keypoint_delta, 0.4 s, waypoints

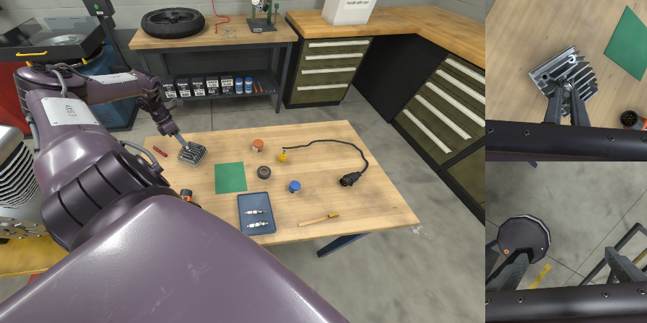R 507 371 -213, 0 100 0, 73 0 -68, 110. L -257 579 541, 39 91 -16, 47 -35 -81, 11. Base. Head 43 53. Camera 658, 0 80 60, 100 0 0

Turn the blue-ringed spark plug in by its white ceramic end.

R500500500499500501499500501 L500500501478510505519491495 B500500500 E498500
